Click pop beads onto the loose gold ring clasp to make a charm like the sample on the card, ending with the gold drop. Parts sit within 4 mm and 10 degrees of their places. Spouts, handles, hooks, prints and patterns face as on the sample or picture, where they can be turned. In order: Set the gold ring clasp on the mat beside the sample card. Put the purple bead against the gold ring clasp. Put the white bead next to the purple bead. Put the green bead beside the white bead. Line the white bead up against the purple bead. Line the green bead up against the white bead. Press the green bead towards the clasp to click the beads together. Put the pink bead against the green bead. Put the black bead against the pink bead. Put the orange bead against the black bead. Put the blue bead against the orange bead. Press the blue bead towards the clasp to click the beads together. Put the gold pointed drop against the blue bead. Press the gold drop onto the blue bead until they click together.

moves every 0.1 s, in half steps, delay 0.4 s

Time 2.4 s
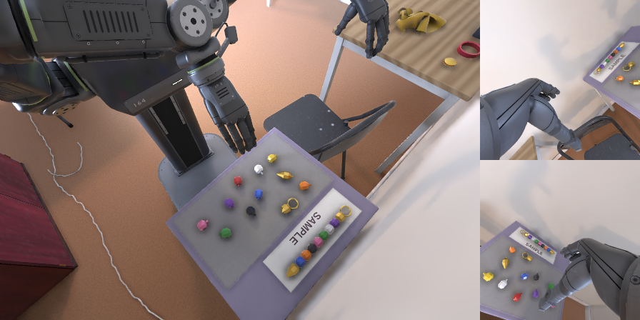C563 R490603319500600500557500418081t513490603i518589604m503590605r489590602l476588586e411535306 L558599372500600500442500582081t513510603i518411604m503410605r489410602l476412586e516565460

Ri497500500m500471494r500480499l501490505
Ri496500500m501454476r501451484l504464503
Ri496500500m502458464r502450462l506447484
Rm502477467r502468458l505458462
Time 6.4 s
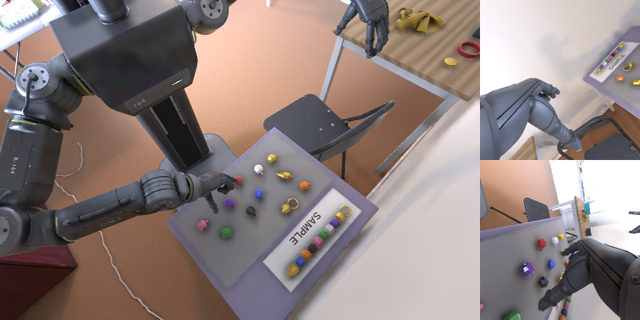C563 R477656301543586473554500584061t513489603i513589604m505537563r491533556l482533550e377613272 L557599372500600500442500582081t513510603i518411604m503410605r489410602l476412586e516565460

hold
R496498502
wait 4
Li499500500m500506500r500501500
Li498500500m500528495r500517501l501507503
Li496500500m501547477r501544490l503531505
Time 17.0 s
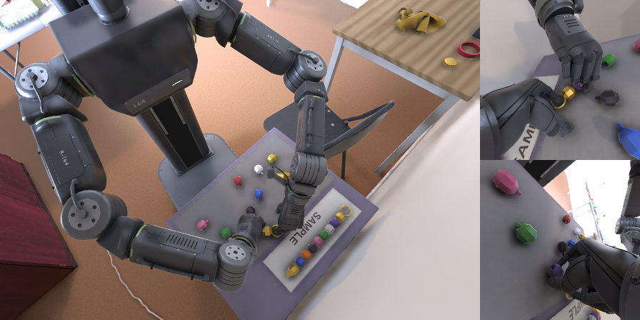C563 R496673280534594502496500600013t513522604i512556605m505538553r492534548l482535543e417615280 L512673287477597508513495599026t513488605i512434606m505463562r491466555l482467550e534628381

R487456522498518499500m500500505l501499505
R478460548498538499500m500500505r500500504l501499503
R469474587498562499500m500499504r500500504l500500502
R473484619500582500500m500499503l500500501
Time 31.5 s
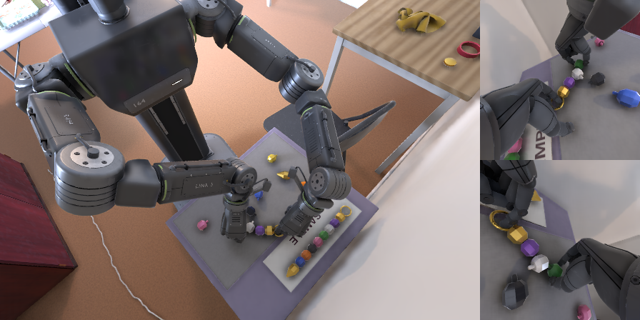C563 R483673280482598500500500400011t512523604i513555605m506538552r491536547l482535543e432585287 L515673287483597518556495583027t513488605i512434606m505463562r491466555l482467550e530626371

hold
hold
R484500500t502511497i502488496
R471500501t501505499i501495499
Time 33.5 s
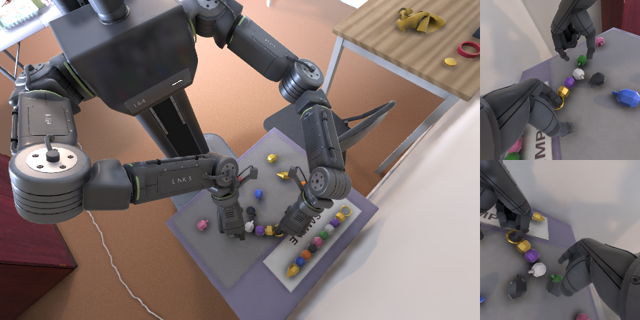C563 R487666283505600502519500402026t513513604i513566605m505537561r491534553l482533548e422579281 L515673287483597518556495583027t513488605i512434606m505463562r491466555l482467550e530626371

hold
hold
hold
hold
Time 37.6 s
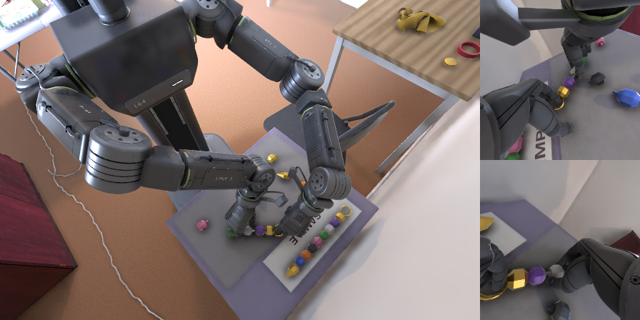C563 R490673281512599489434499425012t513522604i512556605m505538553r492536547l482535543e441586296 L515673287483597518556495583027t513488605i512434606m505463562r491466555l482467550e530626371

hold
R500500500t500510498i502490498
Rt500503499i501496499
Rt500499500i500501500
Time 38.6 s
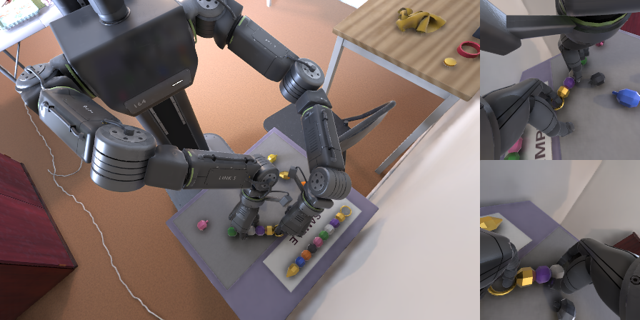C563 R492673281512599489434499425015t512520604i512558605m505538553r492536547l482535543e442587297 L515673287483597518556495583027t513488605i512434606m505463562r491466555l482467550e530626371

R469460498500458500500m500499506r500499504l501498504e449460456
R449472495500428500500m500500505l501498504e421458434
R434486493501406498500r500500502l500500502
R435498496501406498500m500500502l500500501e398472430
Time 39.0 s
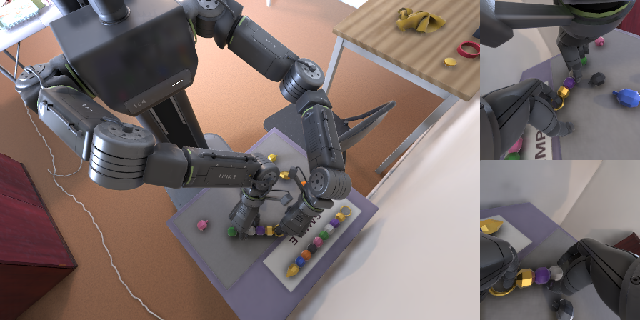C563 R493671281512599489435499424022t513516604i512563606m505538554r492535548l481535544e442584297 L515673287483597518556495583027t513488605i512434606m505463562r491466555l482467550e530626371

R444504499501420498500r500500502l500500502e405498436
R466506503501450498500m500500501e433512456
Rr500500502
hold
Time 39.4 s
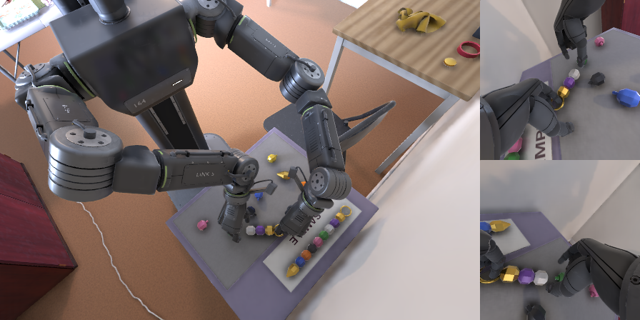C563 R486666280515599493464499407026t513513604i512566606m505537561r492534552l482533548e431577289 L515673287483597518556495583027t513488605i512434606m505463562r491466555l482467550e530626371

hold
hold
hold
R497518501500498500500t500505500i500495500e496526491 L493498503500484500500
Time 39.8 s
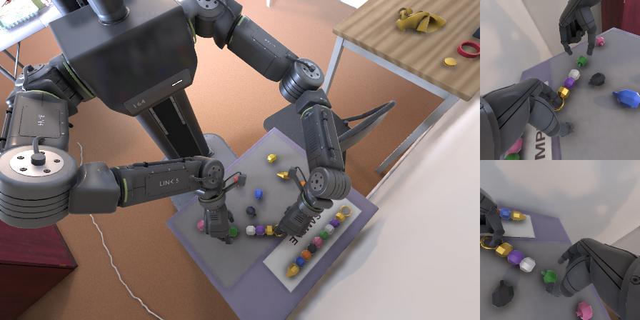C563 R479667280517598499499500400026t513513604i512566606m505536562r492534554l482533550e419576280 L515673287483597518556495583027t513488605i512434606m505463562r491466555l482467550e530626371

R497534501500496500500e493550484 L492498505500468500500
R497540501500496500500t500505500i500494500 L490500508500456500500
R497530501t500504500i500494500 L490500508500452500500
Rt500503500i500494500 L489498507500452500500
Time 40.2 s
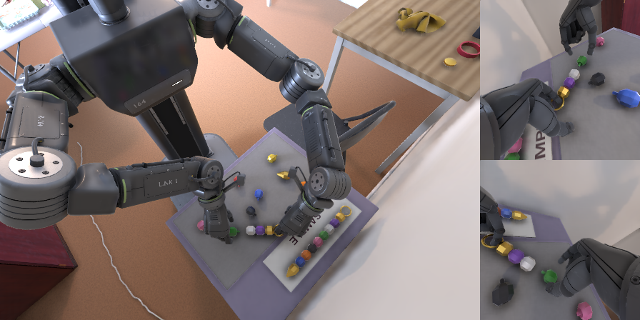C563 R479667280517598500499500400026t513513604i512566606m505536562r492534555l482533550e418576280 L515673287483597518556495583027t513488605i512434606m505463562r491466555l482467550e530626371

R499506502t500503500i500494500 L488498504500454500500
Rt500504500i500494500 L491498504500468500500
R500496500i501494500
R497482501t499500500i500497499
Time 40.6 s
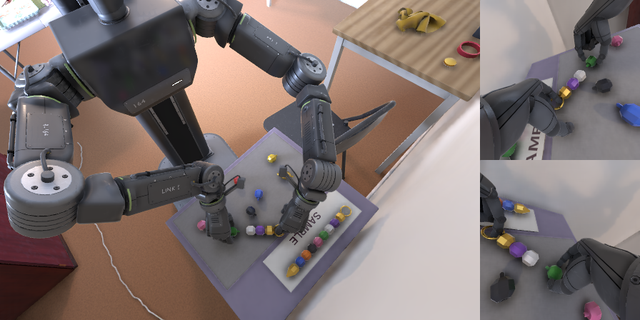C563 R479672280517599500501500400018t513518604i513560606m505536562r492534555l482533550e418583278 L514673287480597514537495593027t513488605i512434606m505463562r491466555l482467550e533627376

R500464500t500505499i501493498m500500499
R503452502t501511497i502489496m500500497r500500498l500500498
R511452504500502500500t502515496i502487496l501500498
R516478505500504500500m500500497r500500498e513486510
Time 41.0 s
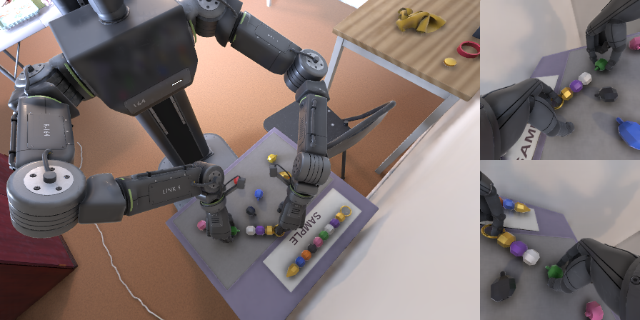C563 R479673280517599500501500400013t513520605i513554606m505536562r492534555l482533550e418584278 L513673288477597509517494598027t513488605i512434606m505463562r491466555l482467550e534627381

R519512504i502487496m500500497r500500498l501500498
R512538503r500500498
R506546501m500500497r500500498l500500498
R501534503 L497498501
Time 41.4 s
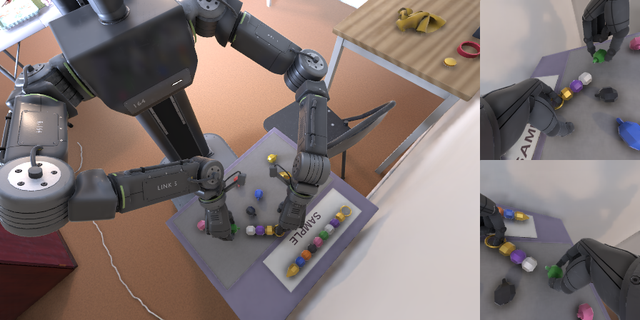C563 R481666280517598500501500400011t513521604i513553605m505537560r492534553l482533548e416580278 L513673288477597509517494598027t513488605i512434606m505463562r491466555l482467550e534627381

R499518502i501486495m500500497r499500498l500500498
hold
Rm500500498r500500498l500500498
hold
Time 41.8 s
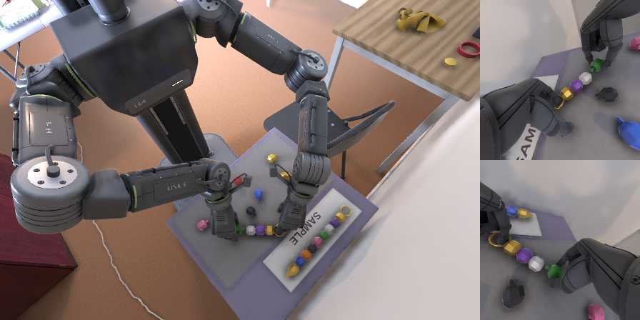C563 R483671281517599500499500400011t513521604i514553606m505537556r492534551l483533546e420583280 L513673288477597509517494598027t513488605i512434606m505463562r491466555l482467550e534627381

hold
R501500498500502500500m500501499r500501499l500501499
R505500499500504500500
R510500499
R512500500
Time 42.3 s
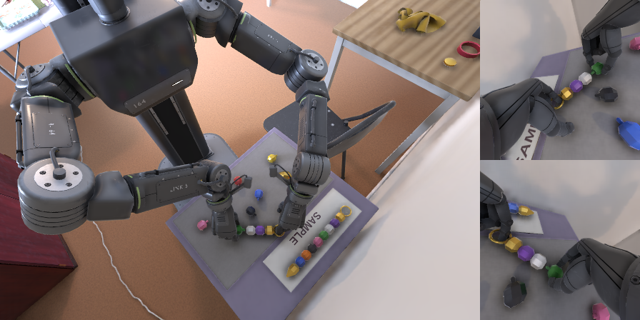C563 R483673281517599500500500400011t513521604i513553605m505537554r492534549l482533544e421585280 L513673288477597509517494598027t513488605i512434606m505463562r491466555l482467550e534627381

R509500501r499501499l500501500
hold
R502498501
hold
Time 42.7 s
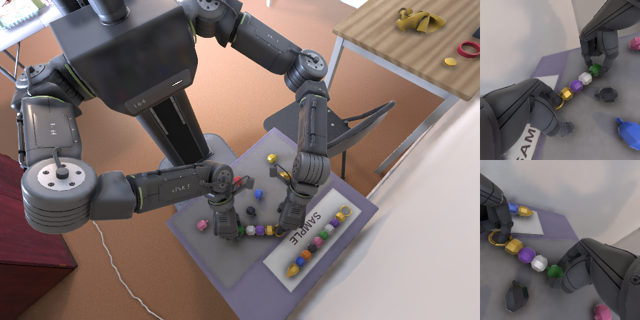C563 R484673280517599500498500400012t513521604i513553605m505538553r492535548l482534543e421585280 L513673288477597509517494598027t513488605i512434606m505463562r491466555l482467550e534627381

hold
hold
Rt501507499i501493498
R500498500t500501500i500499500
Rt500499500i500501500
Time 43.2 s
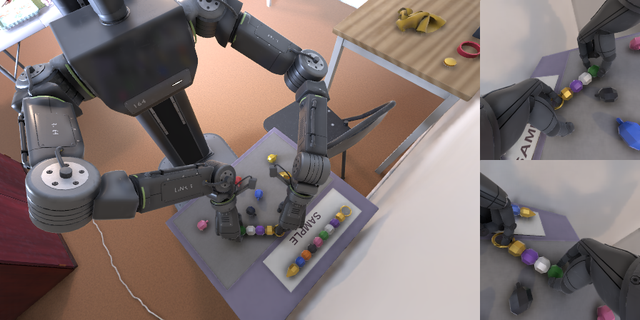C563 R485673280517599500498500400012t513521604i513553605m505538553r491536547l482535543e422586280 L513673288477597509517494598027t513488605i512434606m505463562r491466555l482467550e534627381

Rt500499500i500502500
Rt500498500i500502500
R496500502t500497500i500502500
R479500508501494494500t500492500i500510500m500499504r500500502l500500501e478506487
R462500517500488488500i500510500m500500505r500499503l501498503e454514472 L497500501
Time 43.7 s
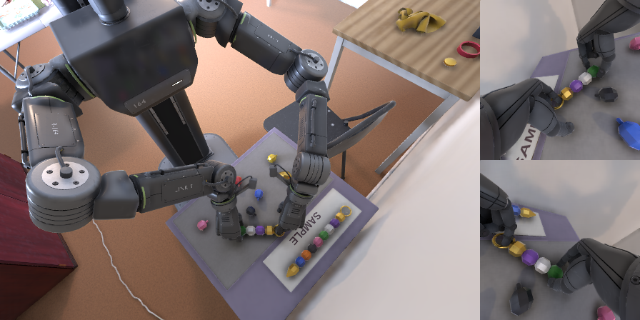C563 R486673280517599500498500400013t513520604i513554606m505538553r491536547l482535543e422586281 L513673288477597509517494598027t513488605i512434606m505463562r491466555l482467550e534627381

R455498529500484481500t500496500m500500505r501498504l501498504 L489502503
R460498536501482479500m500500505r500499505l500499502 L484504504
R477500535502480478500m500499504l500500501 L484512504
R493500528502480480500m500499504r500500503l500500501 L489516503
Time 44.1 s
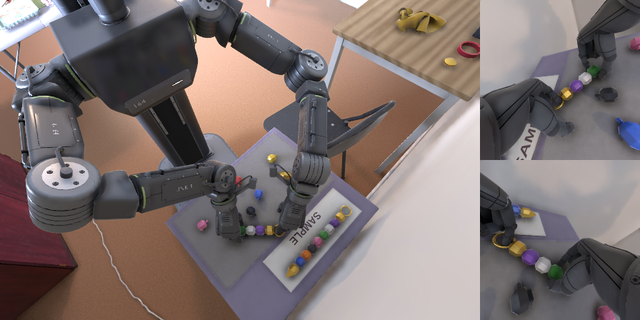C563 R485673281518598500499500400019t513516604i513558606m505537553r491535547l481535543e422586280 L513673288477597509517494598027t513488605i512434606m505463562r491466555l482467550e534627381

R507500516 L490514501
R515500506r500500502l500500501 L486512503500500500500
R526500504502498497500l500500501 L478512506i501499500
R531500502i501501500l500500501 L472512504
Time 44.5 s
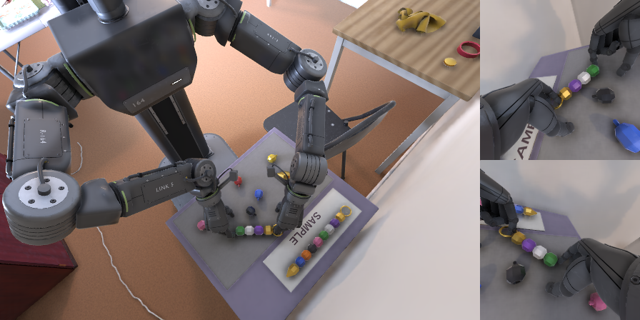C563 R479673286528596502509500400027t513512604i513566606m505537560r491534553l482533547e413588276 L511674288477597509517494598027t513488605i512434606m505463562r491466555l482467550e534627381

R530500501l501500501 L472510504
Rl501500501 Li503499501
R500500500500500500500t500501500i503501500 L500500500500500500500
Rl500500501
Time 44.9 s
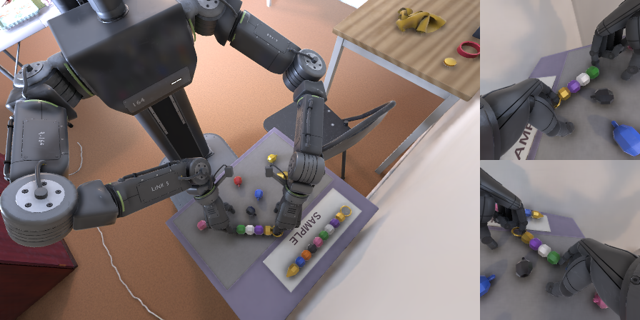C563 R480673288533594505514500401026t513512604i511565605m505536562r492534555l482533548e412589275 L510674288477597508516496599026t513488605i511435605m505463562r491466555l482467550e534628381

Li504499501
Ri503501501
Ri503501501
hold
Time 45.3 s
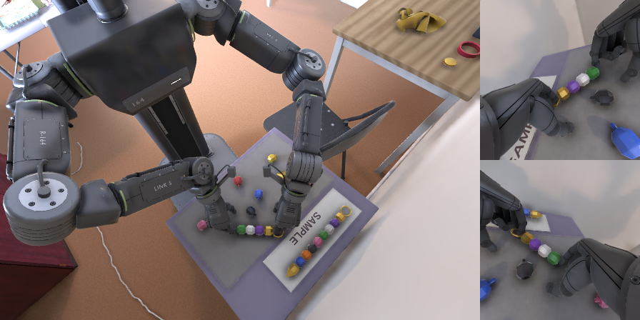C563 R481673288532595504511500401026t513512604i511565605m505536562r491534556l482533549e413590275 L510674288478597507513496599026t513488605i511434605m505464562r491466555l482467550e534628382

hold
R501500498499494497500i503500501 L492506502503506502500
R499500497500490496500 L489510503505510503500
R489500496e476506490 L495506501
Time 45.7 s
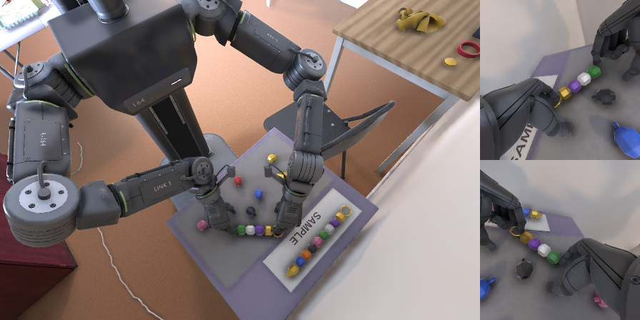C563 R481673288532595504511500401026t513513604i512566605m505536562r491534556l482533550e413590275 L511674288478597506513496599026t513488605i513434605m505463562r491466555l482467550e534628382

R481496496e466514487 L503500502
R480482498i503501500e463510487 L515494498
R482466499500496500500e468488490 L524490495i501499500
R472458497500486500500i499500499e453472488 L524490495i500499500
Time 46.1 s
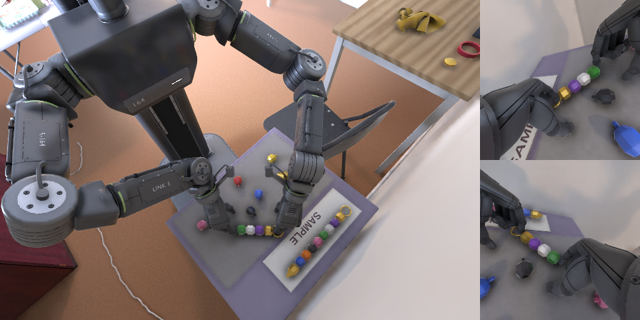C563 R481673288533594504513500401026t513513604i512565606m505536562r491534556l482533550e412590275 L511674288477597507515496599026t513488605i513434605m505463562r491466555l482467550e534628382

R455458494500470500500i498500499e415474482 L517492499500502500500i499500500
R423472492500448500500i498500500e356500477 L497498501i498501500
R402488488500432500500e314524484 L481498500
R402498488501432498500i499500500e319528499 L478496501
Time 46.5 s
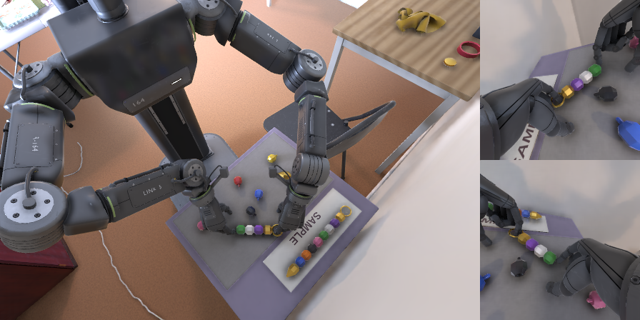C563 R478671287534594506516500401026t513513604i515566606m505536562r491534556l482533550e406591273 L513674288477597509517495598027t513488605i515433606m505463562r491466555l482467550e534627381

R419506491499444497500e352524510
R449506495499466497500e409514511
R477504500500482500500e458510508
Re485506502
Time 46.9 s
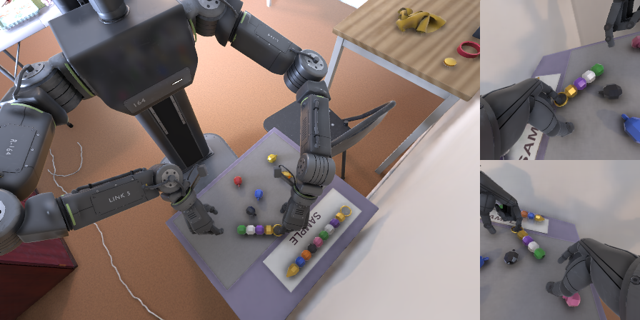C563 R468666286531594514539501408026t513513604i513566605m505536562r491534556l482533550e387589269 L514673287477597510518495598027t513488605i513433606m505463562r491466555l482467550e534627380

hold
hold
hold
R499518502t500505500i500495500
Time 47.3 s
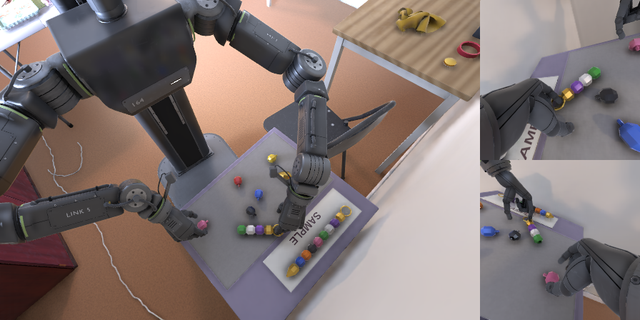C563 R457667285528594521560500420026t513513604i513566605m505536562r491534556l482533550e367592271 L512673287477597510518494598027t513488605i513434606m505463562r491466555l482467550e534627380

R499536502
R499540502t500505500
R499530502t500504500i500496500e511514497
Rt500504500i500496500
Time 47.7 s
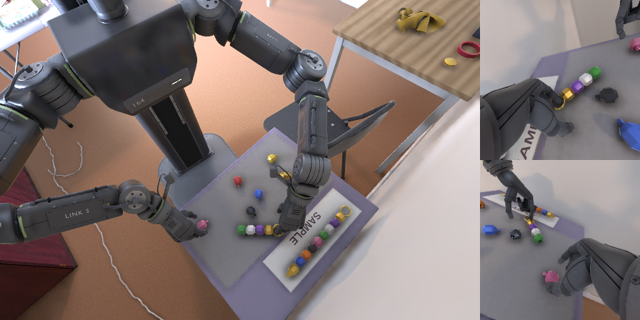C563 R457667285527594521562500421026t513513604i513566605m505536562r491534556l482533550e367592271 L512673287477597510518494598027t513488605i513434606m505463562r491466555l482467550e534627380

Rt500504500i500496500
Rt500504500i500496500
R499498502t500504500i500496500
R499482502t500504500i500495500e490498501
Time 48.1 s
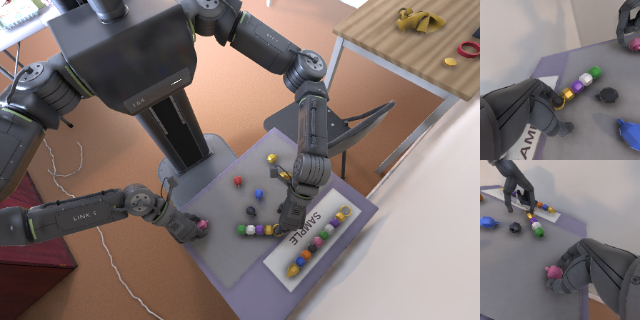C563 R457673285527594522562500421017t513519605i513560605m505536562r491534556l482533550e368596271 L513673287477597510518494598027t513488605i513434606m505463562r491466555l482467550e534627380

R503466502500504500500t500503499i501497499e489502503
R517450499500520500500t500508498i501492498m500500498r500500498l500500499e510498499
R537448496500540500500t501513496i502487496m500500497l501500498e549496492
R566462491500568500500t501513496r500500497e610498487
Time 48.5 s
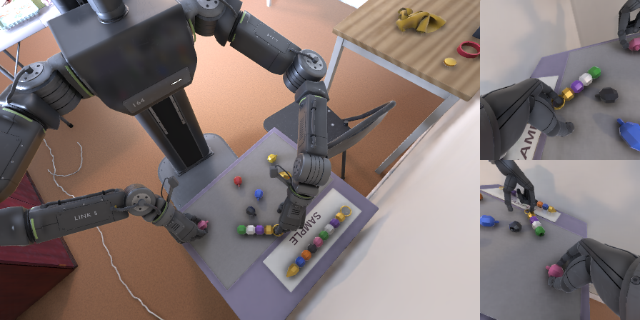C563 R457673285527594522562500421012t513522605i513557606m505536562r491534556l482533550e368596271 L513673287477597510518494598027t513488605i513434606m505463562r491466555l482467550e534627380

R588484490500588500500t501514496i502487496m500500497l501500498e667500493
R590510491498590499500m500500497r500500498l500500498e682500504
R573530495498576499500r500500498e667494516
R545542499498548499500m500500497r500500498l500500498e618496521 L499498502
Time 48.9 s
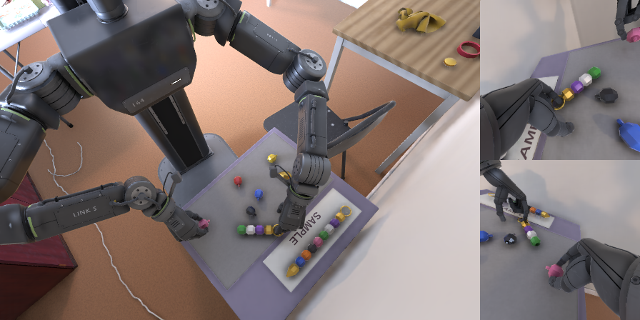C563 R459667284529594519554500416010t513523604i513555605m505536561r492534554l482533549e369596270 L512673287477597510518494598027t513488605i513434606m505463562r491466555l482467550e534627380

R519546500e570506516
R504534500m500500497r500500498l500501498
hold
hold
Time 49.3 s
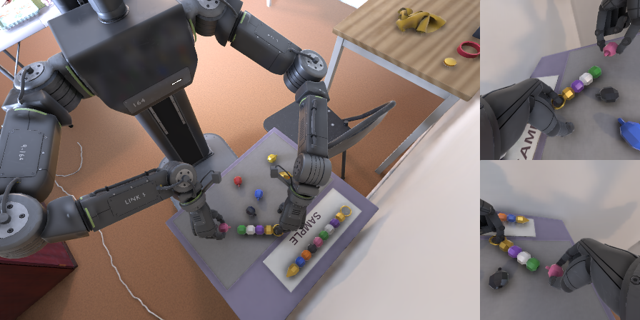C563 R474667282534594504510501400010t513524604i514555605m506536557r492534552l482533546e396595270 L513673287477597510518494598027t513488605i513434606m505463562r491466555l482467550e534627380

Rm500501499r500501498l500501499
hold
hold
R503498502499506502500
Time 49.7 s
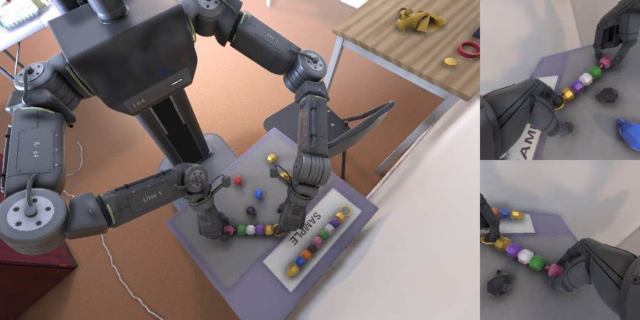C563 R476673281535594500499501400010t513524604i514555605m506536554r492534549l482534544e404596272 L513673287477597510518494598027t513488605i513434606m505463562r491466555l482467550e534627380

R510498503499510502500
R514498504
R515498502
hold
hold
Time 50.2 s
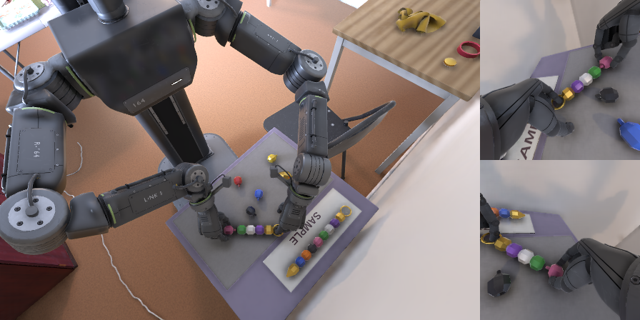C563 R476673281534594500498500400010t513524604i514555605m506537553r492535548l482535543e404596272 L513673287477597510518494598027t513488605i513434606m505463562r491466555l482467550e534627380

Rt502513496i501487496m500501499r500501499
hold
hold
R502500501t501507498i501493498
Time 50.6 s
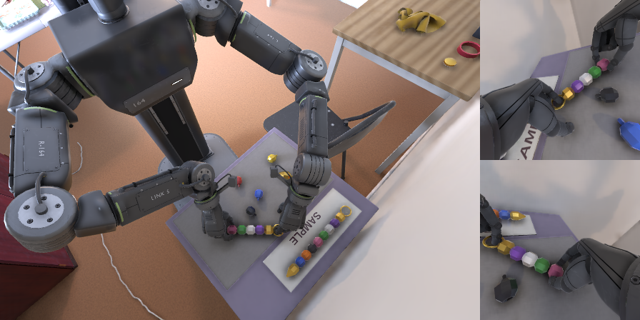C563 R479673282534594498495500400010t513524604i514555605m506537553r492535548l482535543e407597273 L513673287477597510518494598027t513488605i513434606m505463562r491466555l482467550e534627380

Rt499500500i501500500m500499501r500499500
R502498501t500499500i501501500
Rt500499500i501502500
Rt500498500i500502500
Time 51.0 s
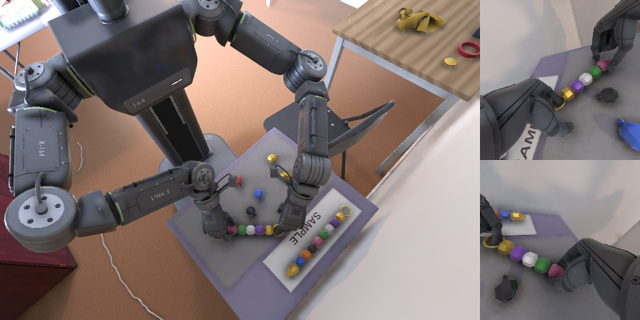C563 R479673282534594498495500400011t513524604i513555605m506538552r492535547l482535543e408597273 L513673287477597510518494598027t513488605i513434606m505463562r491466555l482467550e534627380

R499496502t500497500i500502500
R499482502t500492500i500508500m500500503r500500503l500500501e506476501
R501466503t500492500m500500505r500499503l501498503e511454504
R511458513500498500500i499506500m500500505r500499506l500498504e521446508
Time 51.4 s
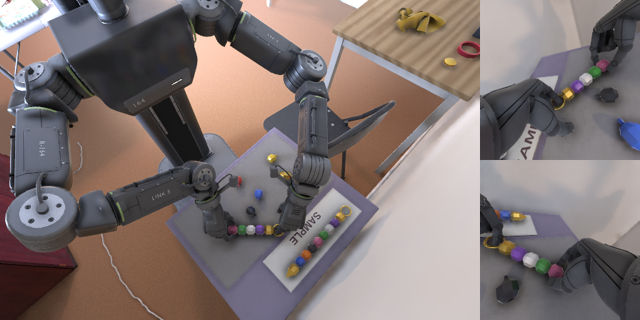C563 R479673282534594498495500400013t513522604i513558605m506537553r492535547l482535543e408597273 L513673287477597510518494598027t513488605i513434606m505463562r491466555l482467550e534627380

R523460528500494500500m500500505l500499502e535452516
R544472547500490500500m500499504l500500501e558462528
R559486561500486500500r500500502l500500501e568480534
R559498561500486500500m500500502e563498531
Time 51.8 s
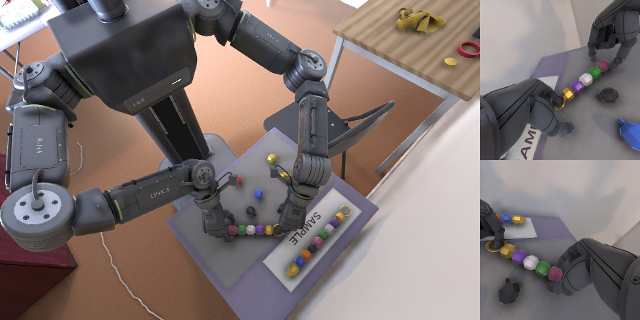C563 R480671282534594498495500400023t513516604i513564605m506537556r492534549l482534544e409594273 L513673287477597510518494598027t513488605i513434606m505463562r491466555l482467550e534627380

R549506550501488498500l500500501e548512524
R527506533501492498500r500500501l501500503e530510516 L497498501
R511504516
hold
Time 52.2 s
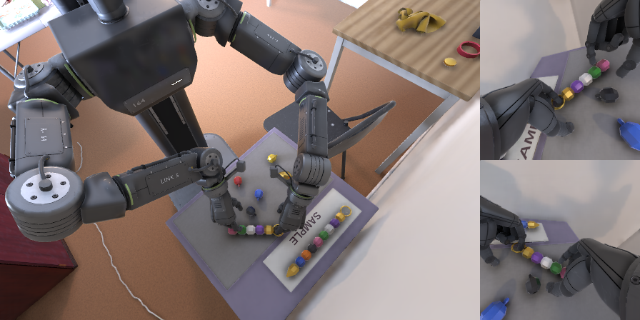C563 R487666289534594500501500400026t513513604i512566605m506536561r492533554l482533547e416587277 L513673287477597510518494598027t513488605i513434606m505463562r491466555l482467550e534627380

R499500502
hold
hold
R497518501t500505500i500495500
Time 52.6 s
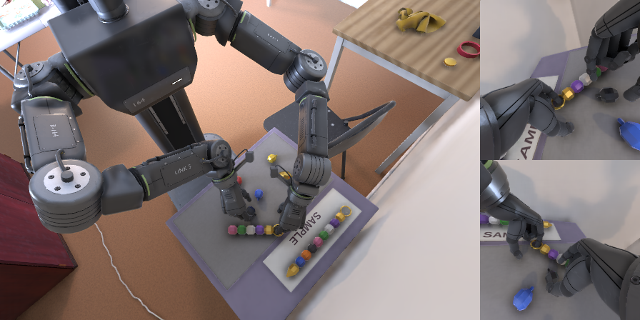C563 R492667295534594502505500400026t513513604i512566605m506537562r492533555l482533550e423588280 L513673287477597510518495598027t513488605i513434606m505463562r491466555l482467550e534627380

R497536501500502500500
R497540501i500495500
R497530501t500504500i500495500
Rt500504500i500495500
R497506501i500495500
Rt500504500i500494500
